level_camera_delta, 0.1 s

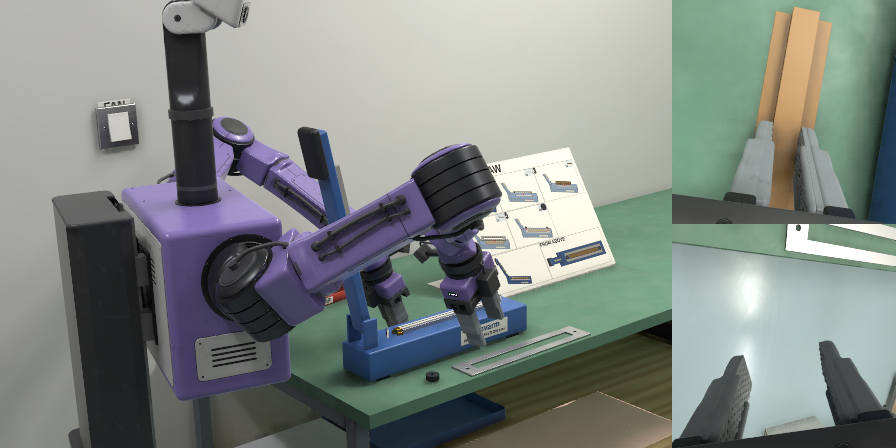R 219 598 1597, 30 91 29, 55 -41 72, 56. L 93 715 1935, 32 92 22, 58 0 -82, 20. Base. Camera 736, -1 25 97, 100 5 0

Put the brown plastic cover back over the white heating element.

R500500500 L501491500500500500495 B500500500
